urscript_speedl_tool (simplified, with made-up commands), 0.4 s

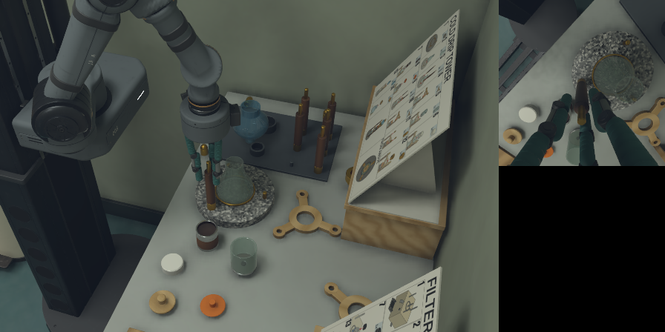R -89 949 904, 0 100 0, 30 0 95, 32. Camera 1852, 0 72 70, 100 0 0

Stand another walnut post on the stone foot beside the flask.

speedl(in_tool([-0.001, 0.001, -0.090, 0.00, 0.00, 0.00]), a=5)
rq_move(192)
